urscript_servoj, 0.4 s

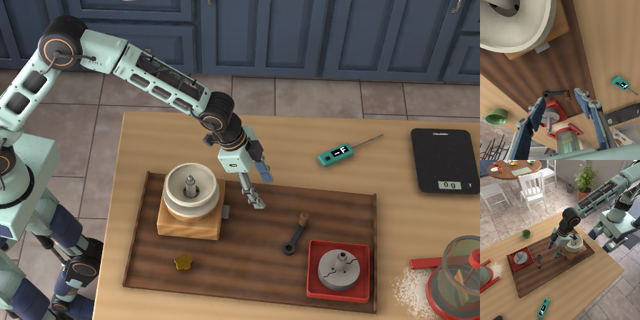R joints -37 34 -33 89 20 39 0, 661 131 1066, 41 0 -91, 1 100 1, 69. Torso joints 394. Camera 828 -855 2551, -13 57 -81, 97 25 2
servoj([-0.6477, 0.5895, -0.5713, 1.5513, 0.3480, 0.6841, 0.0059])
rq_move(127)
set_torso([0.394])

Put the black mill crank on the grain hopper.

servoj([-0.5561, 0.8702, -0.5674, 1.1582, 0.3863, 0.8014, 0.1561])
rq_move(163)
